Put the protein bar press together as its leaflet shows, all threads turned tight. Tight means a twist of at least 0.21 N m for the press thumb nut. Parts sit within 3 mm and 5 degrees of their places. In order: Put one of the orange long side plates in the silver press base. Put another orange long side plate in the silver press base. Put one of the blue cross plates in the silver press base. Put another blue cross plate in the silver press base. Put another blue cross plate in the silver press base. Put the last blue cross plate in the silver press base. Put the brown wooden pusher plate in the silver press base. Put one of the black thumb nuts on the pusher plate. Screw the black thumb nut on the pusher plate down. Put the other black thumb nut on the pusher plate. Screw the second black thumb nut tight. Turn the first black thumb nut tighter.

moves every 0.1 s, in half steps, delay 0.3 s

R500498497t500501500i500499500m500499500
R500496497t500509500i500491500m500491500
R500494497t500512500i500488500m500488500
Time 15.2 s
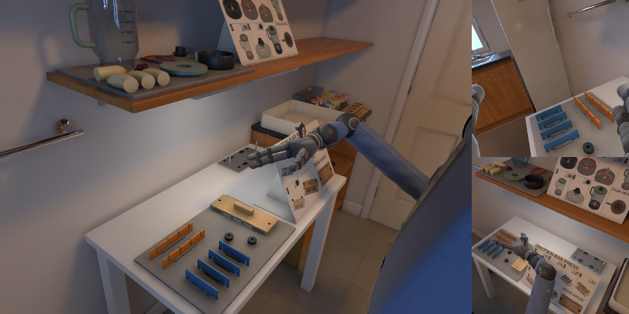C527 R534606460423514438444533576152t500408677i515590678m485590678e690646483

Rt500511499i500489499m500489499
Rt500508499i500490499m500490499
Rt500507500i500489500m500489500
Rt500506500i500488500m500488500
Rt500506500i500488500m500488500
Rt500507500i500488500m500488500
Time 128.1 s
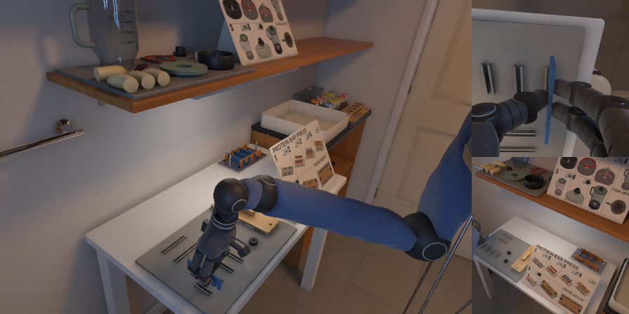C527 R491655397483598507442495419000t500487676i515510678m485510678e624620400

R488470605503500514500
R490476620503500517500
R489478628503502517500
R491478627505502518500
R492478626507502517500
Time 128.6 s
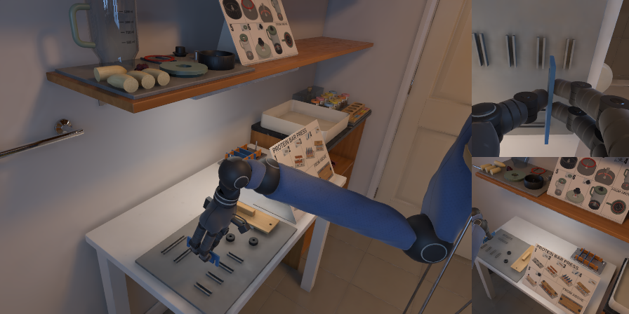C527 R488647416475596507443491419000t500487676i515510678m485510678e625620400

R496476628509500516500
R498476627511500515500
R500478631512502514500
R502480630511502512500
R506480630510502510500e497492568
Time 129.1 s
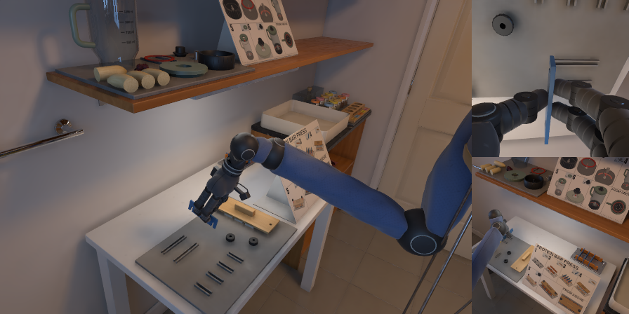C527 R486642450461592511444486418000t500488676i515510678m485510678e625620408

R507480627509502509500
R508482629510502506500
R511486629509502504500
R514488627509504504500
R518488625510502501500
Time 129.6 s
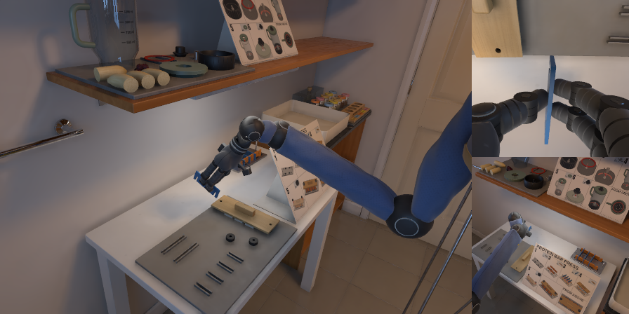C527 R487638485454587519444488418000t500488676i515510678m485510678e624618424

R520490629509502500500
R521494628509502500500e499478576
R525496626508502498500e503476574
R529496626506502499500e505474578
R534496626505504497500e505472582
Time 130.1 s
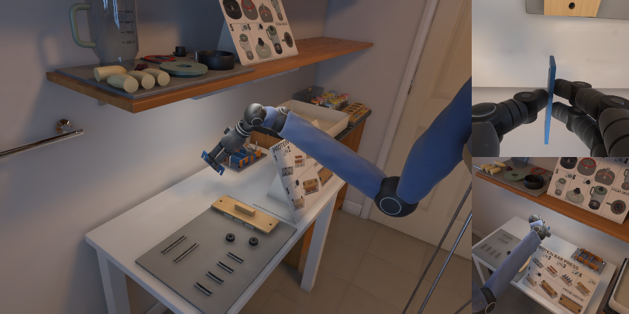C527 R491636519453585526443493418000t500488676i515510678m485510678e624614443

R537500624504502495500e504470580
R542502623504502495500e505466578
R544504620503502494500e504464576
R548506618502502492500e499462576
R554510617499502489500
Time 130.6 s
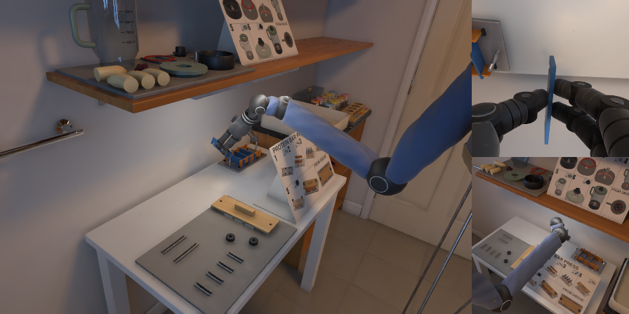C527 R499637553456585530442498419000t500488676i515510678m485510678e624607462

R560514615495502487500
R564518611488502484500
R568524609485502481500e461430586
R574526603478502478500
R576528595476500477500e450402599
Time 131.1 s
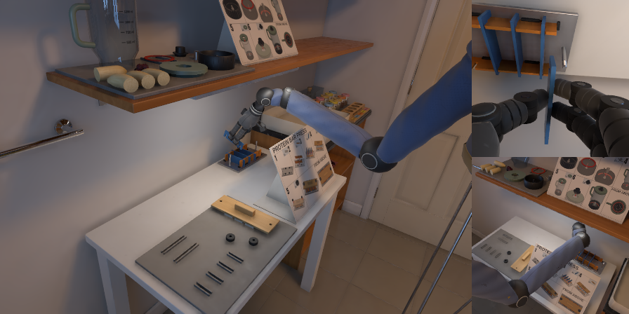C527 R513641584464589528441502419000t500488676i515510678m485510678e621595481

R565532571478500480500e462408588
R548538544482500485500
R527530519491502491500
R512518505
R503510494
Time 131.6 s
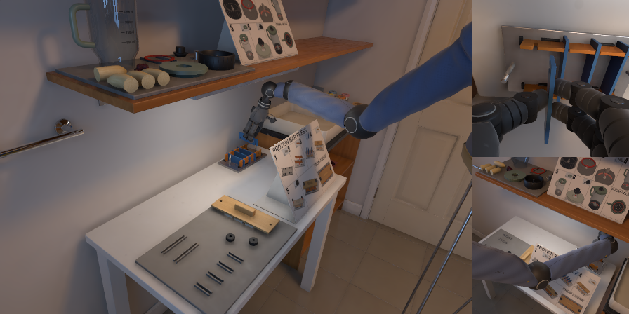C527 R531651608480598509441496420000t500488676i515510678m485510678e612575502

R500500496502500499500
hold
R501494497
R503494496502500499500
R503498494507500496500
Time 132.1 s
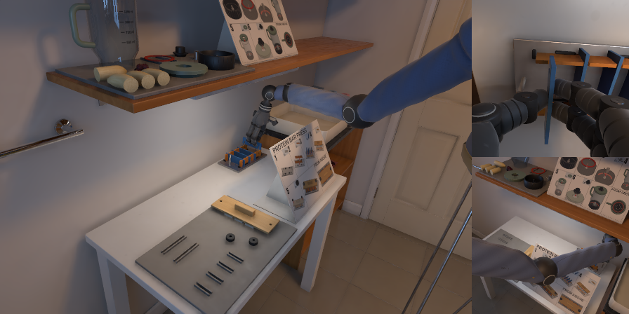C527 R533656610483598507440495420000t500488676i515510678m485510678e612573504

R504502491512500493500
R502506492510500494500
R502506495
R501514497
R501520497
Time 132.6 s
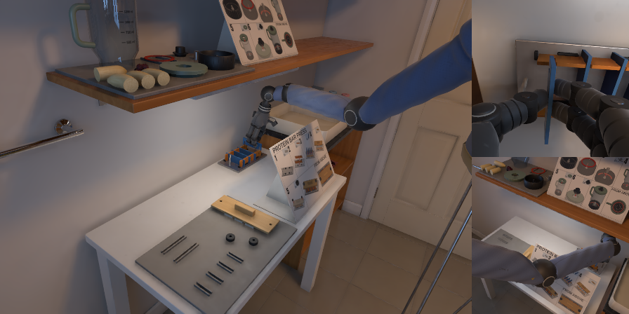C527 R534657609486598512440502420000t500488676i515510678m485510678e615576502

R501520497
R503518496
R503516496
R502516495
R501518497
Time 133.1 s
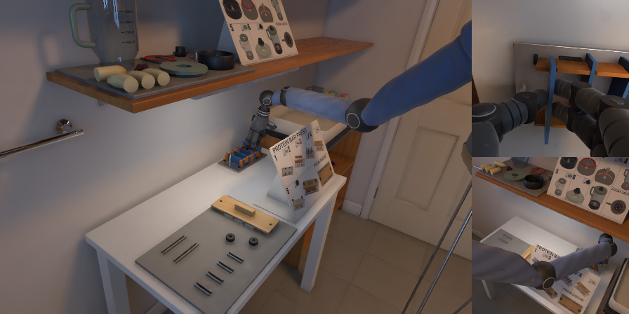C527 R534662609487598513440503420000t500488676i515510678m485510678e616576502

R499516498i500490495
hold
hold
Ri500490497
hold
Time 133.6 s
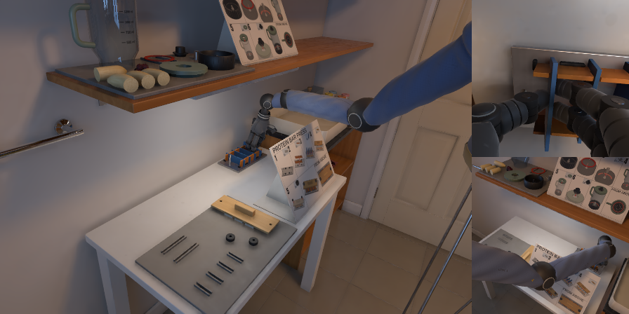C527 R535665609487598514440503420000t500489675i515511678m485510677e616576503

R496506497
R496494497
R496480497
R496460497
R498444497
R501452497
R502470495e490492503
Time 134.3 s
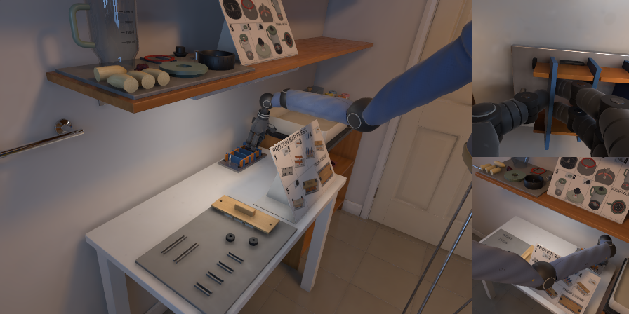C527 R534663609487598513440503420000t500488675i515511678m485511678e616576502

Re490492503
hold
R501496497
hold
hold
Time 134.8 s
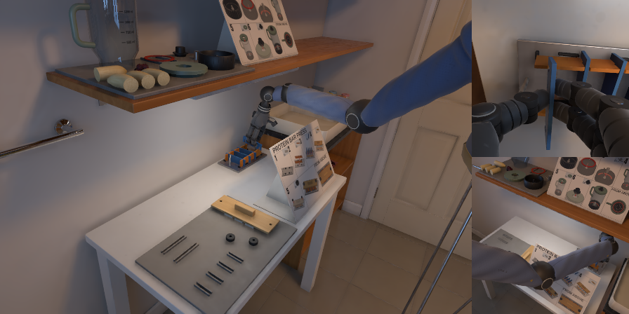C527 R534656609487598513440503420000t500488675i515510678m485511678e615576501

hold
R502494495
R501492493
hold
hold
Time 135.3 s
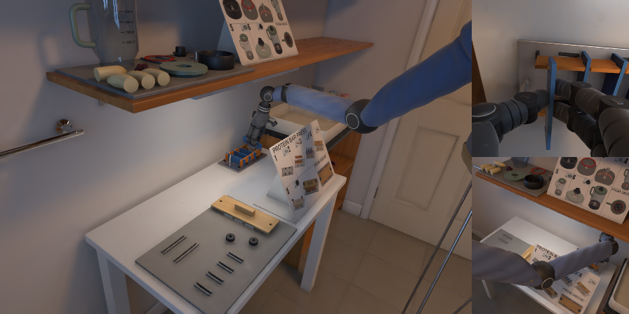C527 R534656609487598513440503420000t500488675i515510678m485511678e615577501

hold
R505502497503502498500
R507510496506504494500
R505510497
R503502498
R503502496
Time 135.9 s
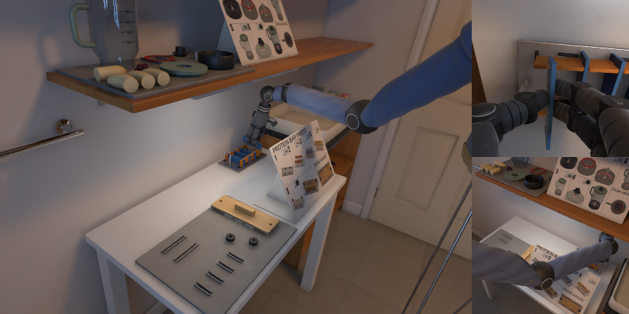C527 R534657609488598515439504421000t500488675i515510678m485511678e616578501

R503508496
R503514496
R503518496
R503520496
R503520496
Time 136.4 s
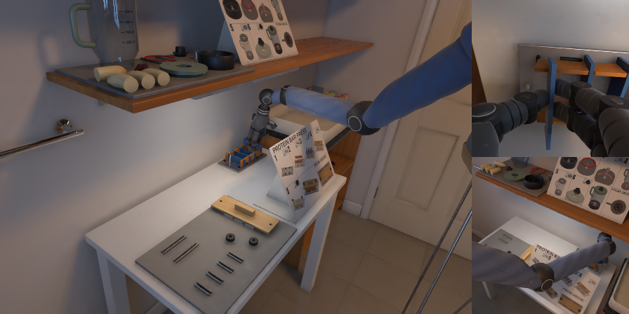C527 R535660609490598516439506421000t500488675i515510678m485511678e617577501

R503518496
R503518496
R503520496
R503522496
hold
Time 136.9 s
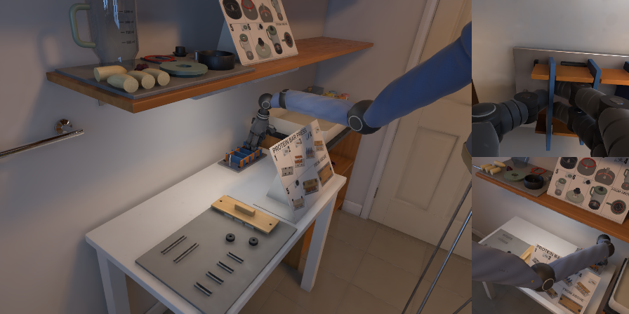C527 R535664609489598516438506421000t500488675i515510678m485511678e617577502

R502522495
hold
hold
hold
hold
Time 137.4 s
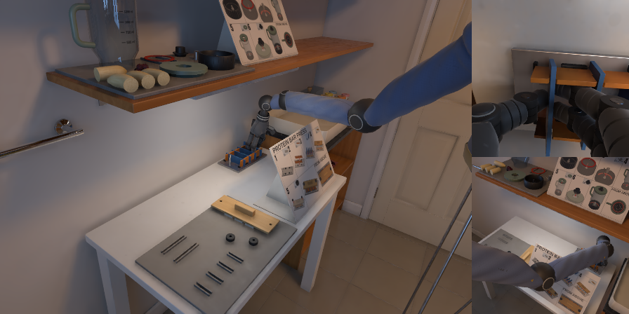C527 R535667609489598516439506421000t500488675i515510678m485510677e617576502

R502490495
R502476495
R503456496
R504444495
R502454495
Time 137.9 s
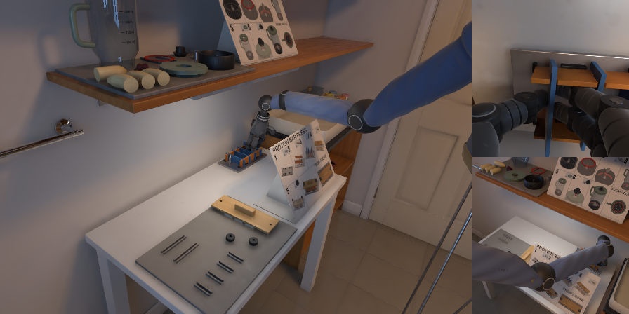C527 R535666609489598515438506421000t500488675i515510678m485510678e617577502

R500474496
hold
hold
hold
hold
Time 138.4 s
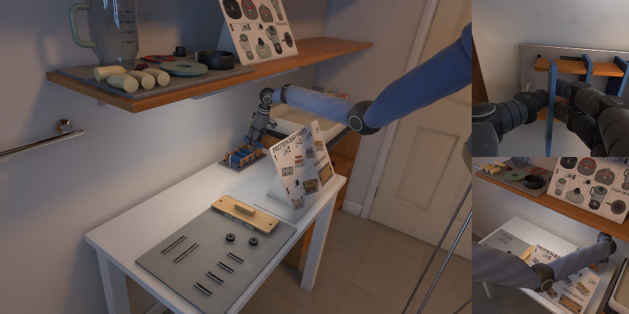C527 R535657609489598516439506421000t500488675i515510678m485510678e617577501

R504500495496500500500
R506508494492500498500
R504506495
R503502496
R503504496
